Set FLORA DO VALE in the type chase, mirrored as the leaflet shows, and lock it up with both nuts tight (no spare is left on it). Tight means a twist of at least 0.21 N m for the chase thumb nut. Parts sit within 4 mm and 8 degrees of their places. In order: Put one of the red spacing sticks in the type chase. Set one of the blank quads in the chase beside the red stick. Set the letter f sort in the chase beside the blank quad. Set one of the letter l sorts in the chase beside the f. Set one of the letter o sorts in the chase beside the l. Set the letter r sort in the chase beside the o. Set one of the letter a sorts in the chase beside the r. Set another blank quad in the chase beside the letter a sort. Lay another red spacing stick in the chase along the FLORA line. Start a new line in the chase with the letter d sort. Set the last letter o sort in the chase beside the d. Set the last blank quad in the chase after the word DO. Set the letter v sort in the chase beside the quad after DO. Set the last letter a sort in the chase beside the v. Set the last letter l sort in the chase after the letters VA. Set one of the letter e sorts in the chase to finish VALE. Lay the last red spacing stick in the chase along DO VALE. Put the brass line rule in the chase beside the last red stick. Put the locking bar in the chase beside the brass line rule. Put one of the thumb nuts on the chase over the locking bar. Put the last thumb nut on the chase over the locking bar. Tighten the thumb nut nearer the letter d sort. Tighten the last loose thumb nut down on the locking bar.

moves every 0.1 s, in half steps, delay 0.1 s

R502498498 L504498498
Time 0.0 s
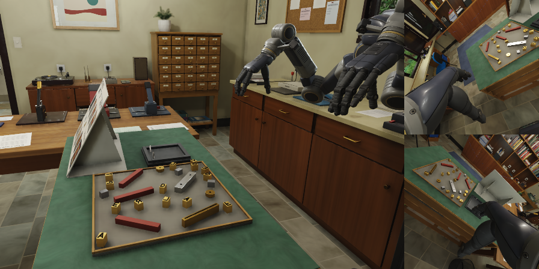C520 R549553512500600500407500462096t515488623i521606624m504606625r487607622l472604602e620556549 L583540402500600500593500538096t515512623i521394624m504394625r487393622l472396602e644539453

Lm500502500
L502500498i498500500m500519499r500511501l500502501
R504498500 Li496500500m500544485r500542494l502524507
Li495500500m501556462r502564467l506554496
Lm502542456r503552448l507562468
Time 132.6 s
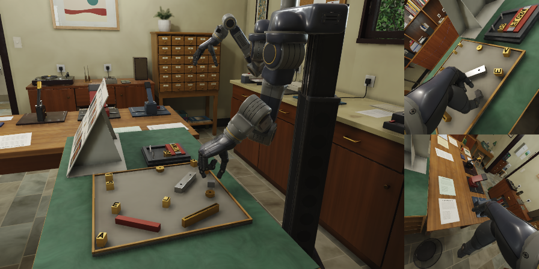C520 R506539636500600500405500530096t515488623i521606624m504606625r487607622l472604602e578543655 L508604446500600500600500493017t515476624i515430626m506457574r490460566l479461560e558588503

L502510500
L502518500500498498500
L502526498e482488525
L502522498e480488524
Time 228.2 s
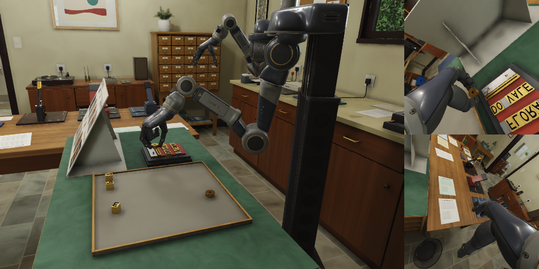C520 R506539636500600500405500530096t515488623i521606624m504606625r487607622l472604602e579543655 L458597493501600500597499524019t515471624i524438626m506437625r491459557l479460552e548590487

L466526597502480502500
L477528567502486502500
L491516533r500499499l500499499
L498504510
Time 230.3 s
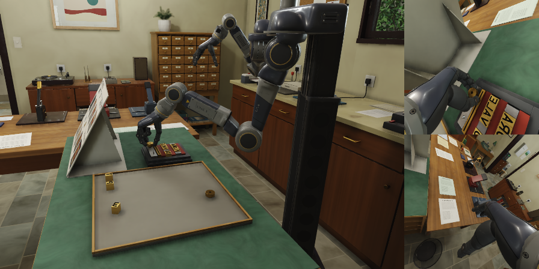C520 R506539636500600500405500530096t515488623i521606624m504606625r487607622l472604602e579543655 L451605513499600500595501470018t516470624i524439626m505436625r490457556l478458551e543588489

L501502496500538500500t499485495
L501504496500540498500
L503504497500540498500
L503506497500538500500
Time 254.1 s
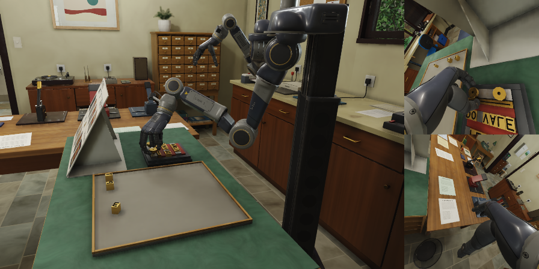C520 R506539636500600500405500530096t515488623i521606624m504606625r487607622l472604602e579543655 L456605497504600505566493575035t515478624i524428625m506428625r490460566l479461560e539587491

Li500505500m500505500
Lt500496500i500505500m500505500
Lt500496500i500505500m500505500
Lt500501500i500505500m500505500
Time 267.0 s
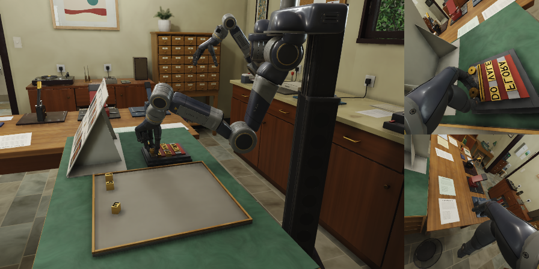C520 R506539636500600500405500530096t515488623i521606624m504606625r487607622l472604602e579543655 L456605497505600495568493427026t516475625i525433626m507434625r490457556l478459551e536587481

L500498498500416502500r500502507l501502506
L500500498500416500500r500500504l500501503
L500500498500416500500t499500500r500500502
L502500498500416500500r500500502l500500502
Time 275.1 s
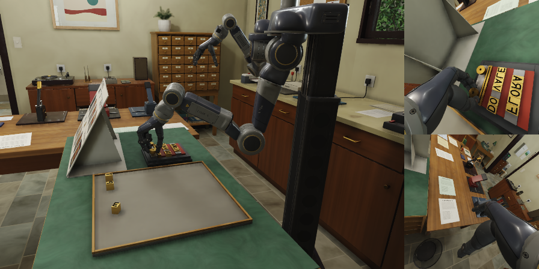C520 R506539636500600500405500530096t515488623i521606624m504606625r487607622l472604602e579543655 L456605497506600497587493452018t517471624i524437625m506438625r491459558l479459552e543589483

L502498498500588500500
L500498498500582500500r500498499
L500498498500550500500
L500498498500518500500
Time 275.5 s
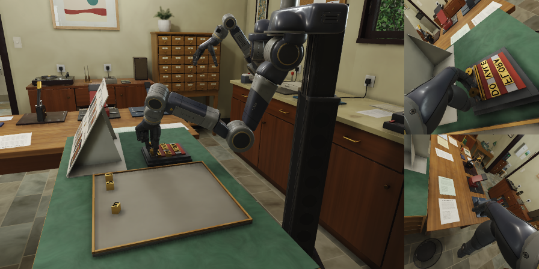C520 R506539636500600500405500530096t515488623i521606624m504606625r487607622l472604602e579543655 L456605497503600494544494411018t517471624i524437625m506437625r490458556l478458551e532585480

hold
Lt498479493m500508497
L500498498500498500500t498484495i499508498m500506498
L500498500500496500500t499494498i500503499m500502499
L500498500500494500500t500501500i500499500m500499500
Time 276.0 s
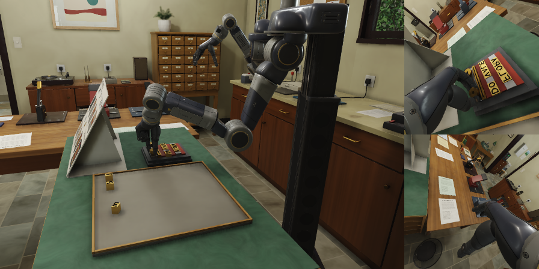C520 R506539636500600500405500530096t515488623i521606624m504606625r487607622l472604602e579543655 L456605497502600494541494409019t517471624i524437625m506437625r490457556l478458551e531584479

L500498498500492500500t500502500i500498500m500498500
L500498498498486500500t500502500i499496500m500497500
L500498498498460498500t500503500i499496500m500496500
L502498498500432498500t499506500i500494500m500494500r500500503l500501501
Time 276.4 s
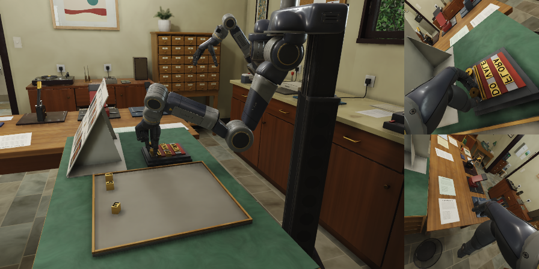C520 R506539636500600500405500530096t515488623i521606624m504606625r487607622l472604602e579543655 L456605497503600494547494412024t517474625i524434626m506435625r490457556l478458551e532585480

L504498499500418500500m500495500r500501504l500502505
L502498498500416502500t499502500m501496500r500502507l500501504
L500500498500416502500t499500500i500499500r500501504l500501503
L500500498500416500500r500500504l500500502
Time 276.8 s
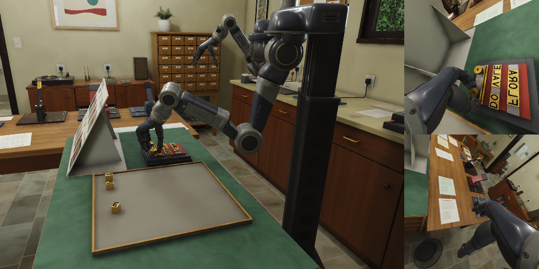C520 R506539636500600500405500530096t515488623i521606624m504606625r487607622l472604602e579543655 L456604497506600497588493452035t516479625i524429626m506429625r490459560l478460555e542588482

L500500498500416500500r500500502
L502500498500416500500r500500502l501500502
L502500498500416500500r500500502
L500500498500414500500r500500502l500500502
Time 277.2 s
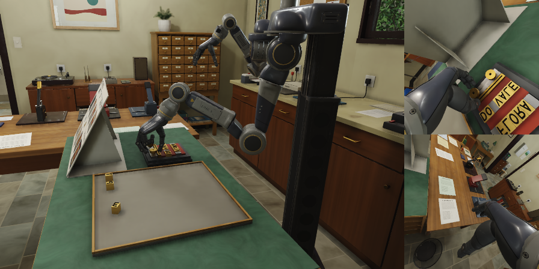C520 R506539636500600500405500530096t515488623i521606624m504606625r487607622l472604602e579543655 L456604497507600501599493514035t516479625i524428626m507428625r490459564l478460557e545589485

L500500498500414500500r500501501l500500502
L502500498500422500500r500501501
L502500498500452500500
Ll501501500
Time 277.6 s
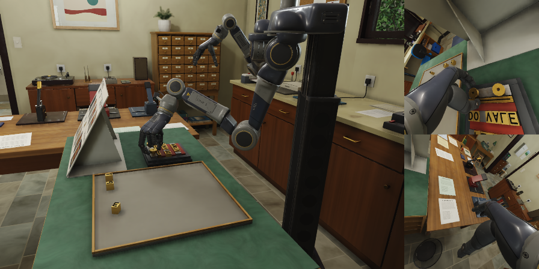C520 R506539636500600500405500530096t515488623i521606624m504606625r487607622l472604602e579543655 L456605497505600504576494565035t516479625i524428626m507428625r490460566l478460559e540587490

L501498496500498500500
hold
Lt499495500i500505500m500504500
Lt499494500m500505500
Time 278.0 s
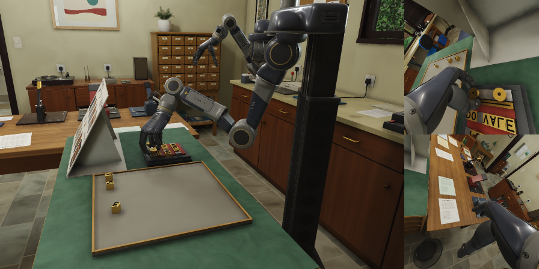C520 R506539636500600500405500530096t515488623i521606624m504606625r487607622l472604602e579543655 L456604497504600505566494575035t516479625i524428626m507428625r490460566l479461559e539587491

Li500506500m500505500
L502500498t500495500i500506500m500505500
Lt500500499i500506500m500505500
Li500506500m500505500
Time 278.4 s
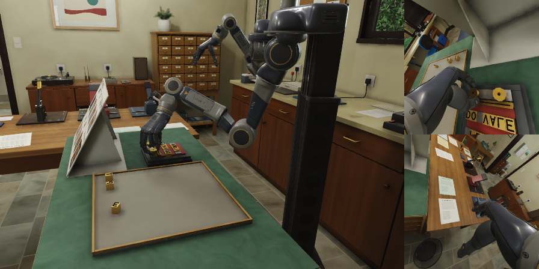C520 R506539636500600500405500530096t515488623i521606624m504606625r487607622l472604602e579543655 L456605497504600505566494575024t515474625i524435626m507434625r490460566l479461559e539587491

Lt500495499i499502499m500501499
Lt501486497i499505498m499504498r500499498l500499498
Lt502477494i498508497m499507497r500500497l500500497
Lt502476493i499510497m499509497
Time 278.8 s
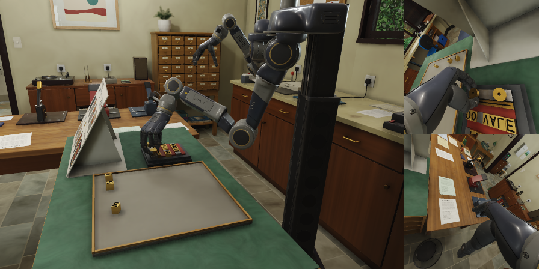C520 R506539636500600500405500530096t515488623i521606624m504606625r487607622l472604602e579543655 L456605497504600505566494575022t515474624i524438626m507436625r490460566l479461559e539587491

L503500497500506500500t502478493m500509496r500500497l501500497
L501500496500536500500i498511496m500510496r500500497
L501500496500570500500t501479493r500500497l501499498
L503500497500584500500r500500497l500500498
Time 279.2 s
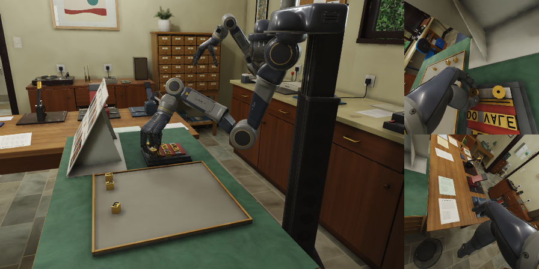C520 R506539636500600500405500530096t515488623i521606624m504606625r487607622l472604602e579543655 L456605497505600504574494567018t515471624i524438625m506436625r490460562l479461555e540587490

L503500497500586500500
L503500497502588500500r500500497l500500498
L501500496502588500500
L501500496500586500500
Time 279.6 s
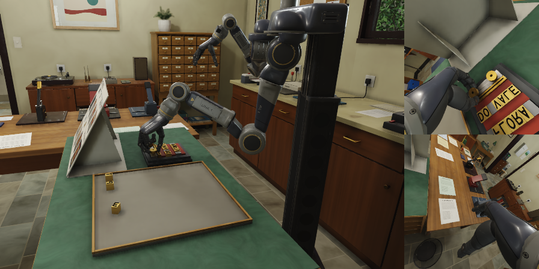C520 R506539636500600500405500530096t515488623i521606624m504606625r487607622l472604602e579543655 L456605497507600501599493508019t516471624i523438625m506436625r491460559l479461553e546589485

L501500496500586500500t500479493r499499499l500499499
L501500496502588500500
L501500496502588500500e454486494
L501500496502588500500r500499499l500499499
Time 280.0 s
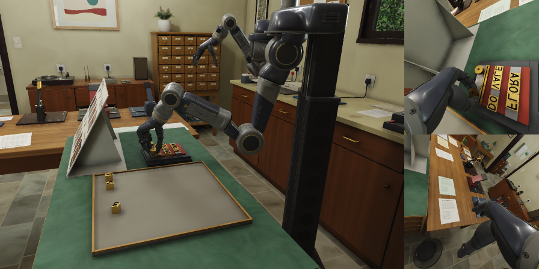C520 R506539636500600500405500530096t515488623i521606624m504606625r487607622l472604602e579543655 L457605497506600496583493445019t516471624i523438625m506437625r490460557l479460552e541588482

L501498496500582500500
L499498496500550500500
L499498496502518500500t499479493r500498499
hold
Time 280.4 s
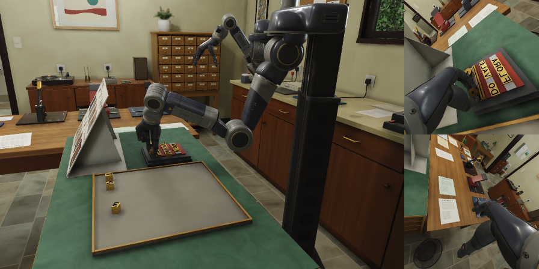C520 R506539636500600500405500530096t515488623i521606624m504606625r487607622l472604602e579543655 L457605497504600494545493411019t516471624i523438625m506436625r490459556l478459551e531584480

hold
L498498498500496502500t499484495i499508497m500507497
L498498498500494502500t500495499i500503499m500503499
L499498496500492500500t500501500i500499500m500499500r500501500
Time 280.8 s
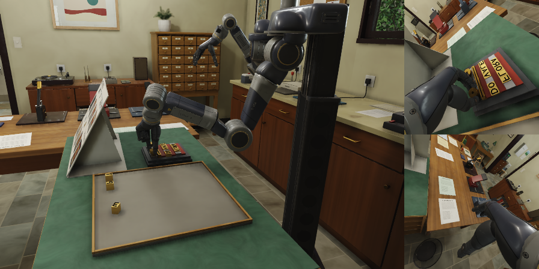C520 R506539636500600500405500530096t515488623i521606624m504606625r487607622l472604602e579543655 L457605497503600494542494410019t515471624i524438625m506436625r490457556l478459551e531584480

L498498498500486500500t500502500i500498500m500498500
L498498498500460500500t500503500i499497500m500497500
L500498498500432500500t500504500i499496500m500496500
L502498498500418500500t500506500i500493500m500495500r500502503l500500503
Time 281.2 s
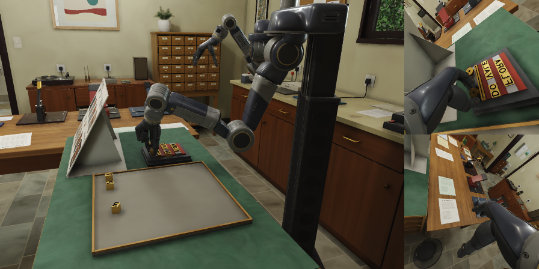C520 R506539636500600500405500530096t515488623i521606624m504606625r487607622l472604602e579543655 L456605497504600495556493418024t515474625i524435625m506434625r490458556l478459551e534586481

L502498498500416500500t500504500i500494500m500496500r500501506l500501503
L500498498500416500500r500501505l501502506
L500500498500416500500i500499500l500501503
L502500498500416500500r500500502
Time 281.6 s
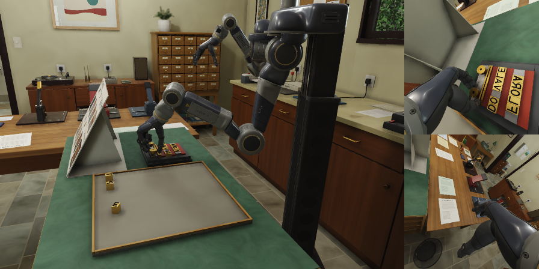C520 R506539636500600500405500530096t515488623i521606624m504606625r487607622l472604602e579543655 L456604496506600498591493459034t515478624i524428625m506429625r490460560l478459553e543589483

L502500498500416500500r500500502l500500502
L502500498500416500500
L500500498500414500500r500500502
L501500496500414500500r500500502l500500502
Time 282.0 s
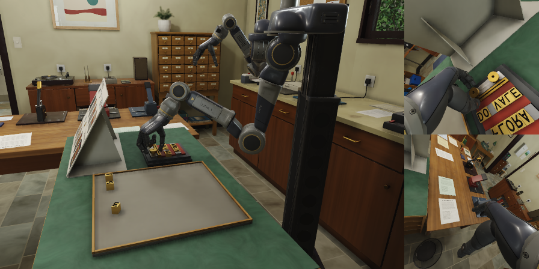C520 R506539636500600500405500530096t515488623i521606624m504606625r487607622l472604602e579543655 L456604497507600502597493522035t515479624i524428625m506429625r490460563l478460557e545589486

L501500496498422500500r500500502
L502500498498452500500r500500502
L502498498500484500500
Ll501501500
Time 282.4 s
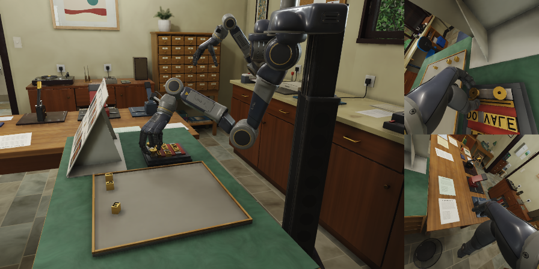C520 R506539636500600500405500530096t515488623i521606624m504606625r487607622l472604602e579543655 L456605497504600504567494574035t515479624i524428625m506429625r490460565l478460559e539587491

hold
Lt500495500i500504500m500504500
L500500500i500505500m500505500
Lt500495500i500505500
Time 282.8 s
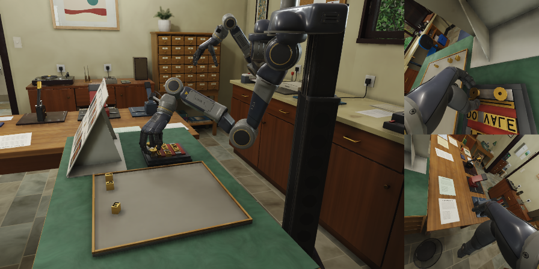C520 R506539636500600500405500530096t515488623i521606624m504606625r487607622l472604602e579543655 L456604496504600505566494575034t515478624i524429625m506429625r490460566l479461559e539587491

Lt500495500i500505500m500505500
Lt500496500i500505500m500505500
Lt499500500i500505500m500505500
Lt500499500i500501500m500501500
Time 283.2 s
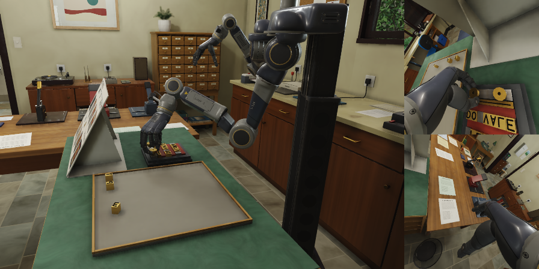C520 R506539636500600500405500530096t515488623i521606624m504606625r487607622l472604602e579543655 L456605497504600505566494575023t515473625i524435625m506435626r490460566l479461559e539587491

Lt500490497i499503498m500504498r500500499
Lt502481495i499507498m500507497r500500497l500500498
Lt502477493i499510497m499510496l501500497
L502500498500506500500r500500497
L500500498500536500500t502478493i498511497m499511496r500500497l501499497
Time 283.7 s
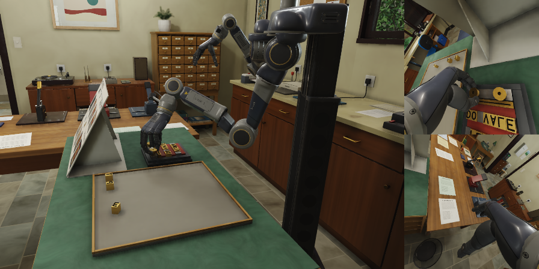C520 R506539636500600500405500530096t515488623i521606624m504606625r487607622l472604602e579543655 L456605497504600505566494575019t515471624i524436625m506436625r490460564l479461558e539587491

L500500498502568500500t502479493i498510497
L500500498502584500500r500500497l500500498
L500500498500586500500r499500497l500500498
L500500498500586502500
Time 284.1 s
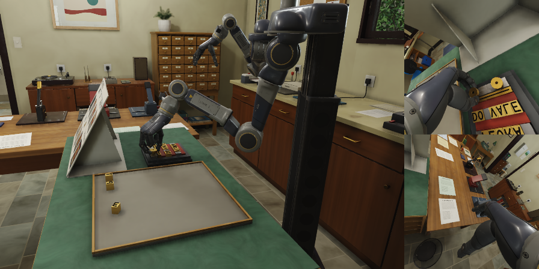C520 R506539636500600500405500530096t515488623i521606624m504606625r487607622l472604602e579543655 L456605497506600503592493540018t516471624i524437625m505437625r491460561l479460555e544589487

L500500498502586500500m501509496r500499497l500499498
L502500498502586500500
L502500498500588500500
L502500500500588500500t499479493r499499499l500499499
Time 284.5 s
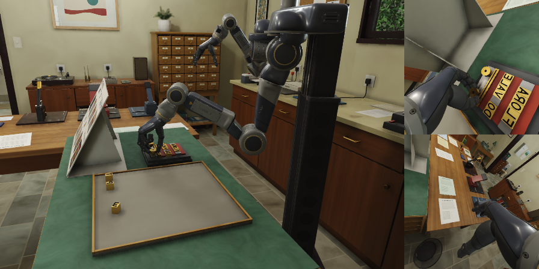C520 R506539636500600500405500530096t515488623i521606624m504606625r487607622l472604602e579543655 L456605497507600499597493475018t517471624i524437625m506437625r490459557l479460552e545589484

L502500500500586500500
L502500498500586500500
L502500498502582500500r500499499l500499499
L500500498502552500500
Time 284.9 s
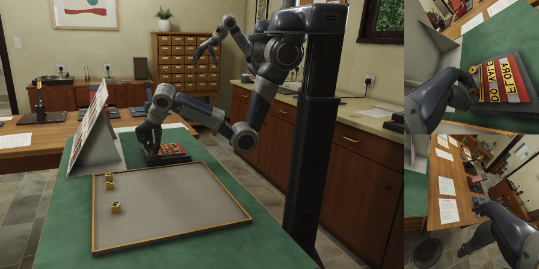C520 R506539636500600500405500530096t515488623i521606624m504606625r487607622l472604602e579543655 L456605497504600495561493421018t516471624i524437625m506437625r490458557l478459551e535586481

hold
hold
hold
L500498498498496500500t499484495i498507498m500507497r500499500
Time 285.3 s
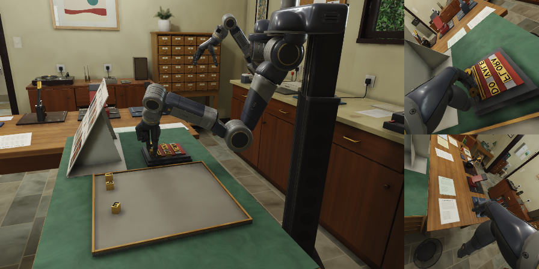C520 R506539636500600500405500530096t515488623i521606624m504606625r487607622l472604602e579543655 L456605497503600495541494409018t516471624i524437625m506437625r490458556l478458551e531584479

L500498498498494500500t500494498i499502499m500503499
L500498498500494500500t500501500i500499500m500499500r500501500
L500498498500488500500t500502500i500498500m500498500r500501500
L500498498500460500500t500503500i500497500m500497500
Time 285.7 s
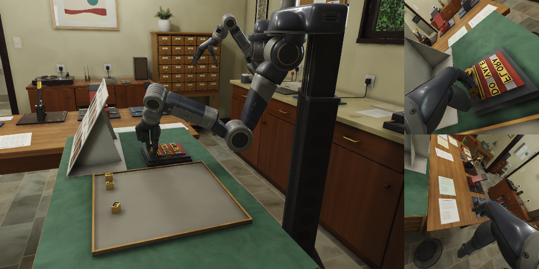C520 R506539636500600500405500530096t515488623i521606624m504606625r487607622l472604602e579543655 L456605497503600494544493410020t516472624i524437625m506436625r490457556l478458551e531584479

L502498498500430500500t500503500i500496500m500496500
L502498498500418500500t500506500i500494500m500494500r500501502l500502504
L502498498500416502500t500504500r500501506l500501503
L502500498500416502500t499502500i499497500r500501505l501502506
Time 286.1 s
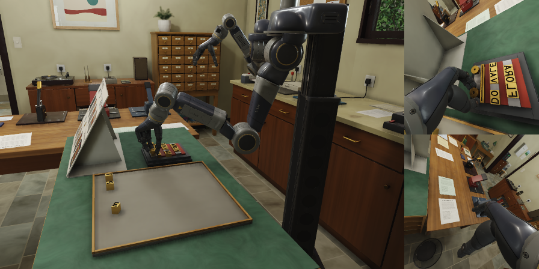C520 R506539636500600500405500530096t515488623i521606624m504606625r487607622l472604602e579543655 L456604497506600496579493439029t516476625i524431625m506431625r490458556l478459551e539588482

L500500498500416500500l501501503
L500500498500416500500r500500502l500500502
L502500498500416500500r500500502l500500502
L502500498500414500500
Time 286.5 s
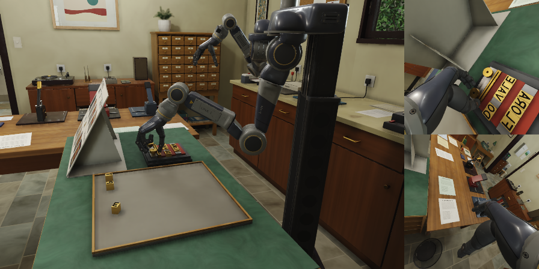C520 R506539636500600500405500530096t515488623i521606624m504606625r487607622l472604602e579543655 L456604497507600500600493498034t515478625i524428625m506428625r490459562l478460556e546589484

L500500498500414500500r500500502
L500500498500416500500r500500502l500500502
L500500498500422500500r500500502
L503500497500452500500r500500502
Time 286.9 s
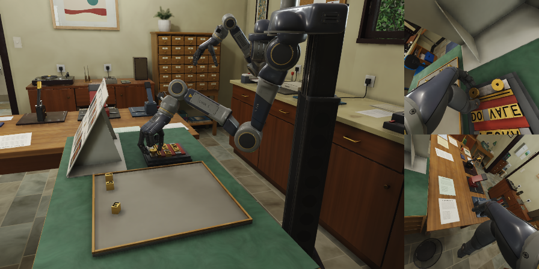C520 R506539636500600500405500530096t515488623i521606624m504606625r487607622l472604602e579543655 L456605497505600504581494559034t515478625i523428625m506428625r490460564l478460558e542588489

L503498497500484500500
Ll501501500
L500500498500500500500
hold
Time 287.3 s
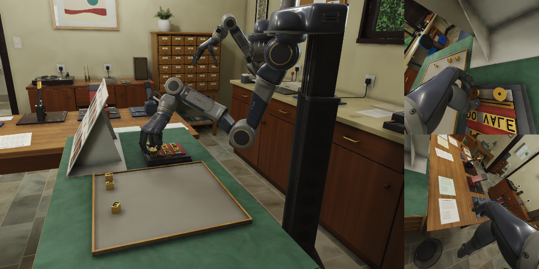C520 R506539636500600500405500530096t515488623i521606624m504606625r487607622l472604602e579543655 L456605496504600505566494575034t515478625i523428625m506428625r490460566l478460559e539587491

Lt500495500i500504500m500504500
Lt500494500i500505500m500505500
L502498498i500505500m500505500
Lt500498500i500505500m500505500
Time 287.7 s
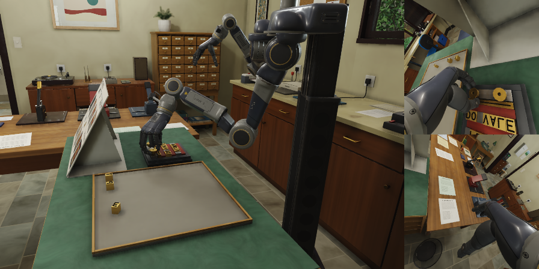C520 R506539636500600500405500530096t515488623i521606624m504606625r487607622l472604602e579543655 L456605497504600505566494575028t515475625i523431625m506431625r490460566l479461559e539587491

Lt500500499i500505500m500505500
Li500505500m500505500
Li500505500m500501500
Lt500494499i500502499m500502499
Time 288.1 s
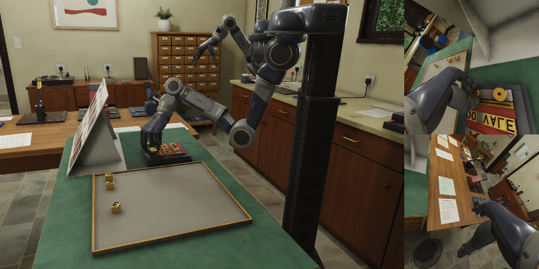C520 R506539636500600500405500530096t515488623i521606624m504606625r487607622l472604602e579543655 L456605496504600505566494575023t515475624i524437626m506437626r490460566l479461559e539587491

Lt501485497i499505498m500505497r500500497l500499498
Lt502479495i499507497m500508496l501500497
L502500498500506500500t501485496i499506498m500507497r500500497
L500500498500536500500i499507498r500500497l501500497
L500500500500570500500r500500497
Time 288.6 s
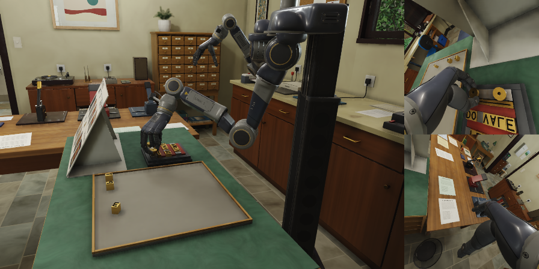C520 R506539636500600500405500530096t515488623i521606624m504606625r487607622l472604602e579543655 L456605497504600505566494575019t516472624i524438625m506437625r490460564l479461557e539587491

L502500500502584500500r500500497l500500498
L502500498502586500500r500500497l500500498
L502500498500588500500t501485496i499507498m499508497l500500498
L502500500500588500500t501482495i499508497m499509497r500499497l500499498
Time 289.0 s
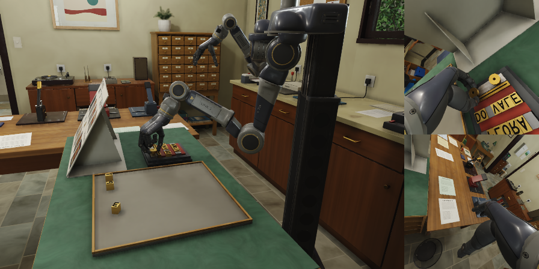C520 R506539636500600500405500530096t515488623i521606624m504606625r487607622l472604602e579543655 L456605497507600502597493524020t516472624i524438625m507437625r491460560l479461554e545589485

L502500498500586500500t501480494i498509497m499510496
L502500498500586500500t501479494i498510497l500499499
L502500498502586500500r499499499l500499499
L502500498502588500500e454486494
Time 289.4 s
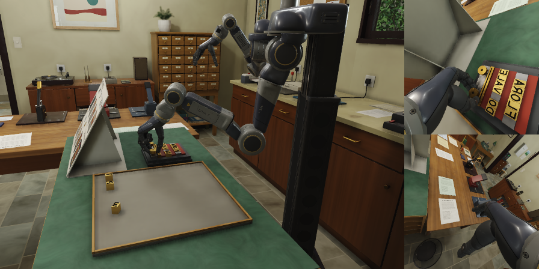C520 R506539636500600500405500530096t515488623i521606624m504606625r487607622l472604602e579543655 L456605497507600497591493460019t516472624i523438625m506437625r491459557l479460552e543589483

L500500498500588500500
L500500498500580500500r500499499l500499499
L500500498500550500500
L500500498500518500500
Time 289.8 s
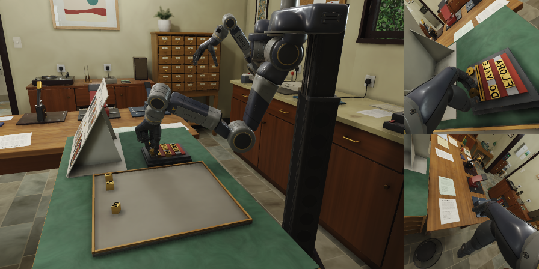C520 R506539636500600500405500530096t515488623i521606624m504606625r487607622l472604602e579543655 L456605497503600494549493413019t516472624i523438625m506438625r490458557l478459551e532585480

hold
Lt499479494r500499500
Lt499484496i499507498m500507498
L500500498500496500500t500495499i500503499m500502499r499500500
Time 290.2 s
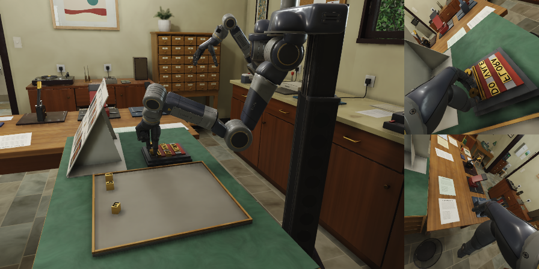C520 R506539636500600500405500530096t515488623i521606624m504606625r487607622l472604602e579543655 L456605497503600494541494409019t516472624i524438625m506438625r490457556l478458551e531584480

L500500498500494500500t500501500i500499500m500499500r500501500
L500500498500494500500t500502500i500498500m500498500
L500498498500488500500t500503500i499497500m500497500
L500498498500460500500t500504500i500496500m500496500
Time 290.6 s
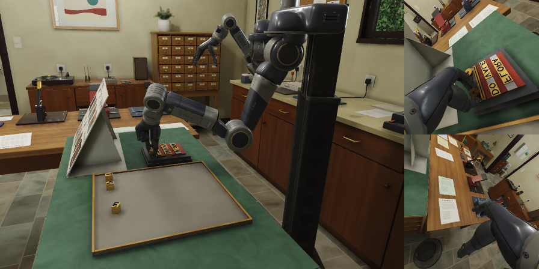C520 R506539636500600500405500530096t515488623i521606624m504606625r487607622l472604602e579543655 L456605497503600495545494411023t517474625i524436625m506436625r490458556l478458551e531585480

L502498498500430500500t499506500i500492500m500493500r500501504l500502504
L502498498500418500500t499503500i500494500r500501503l500501503
L502498498500416500500r500501507l501502506
L502500498500416500500t499499500i500499500l501501503
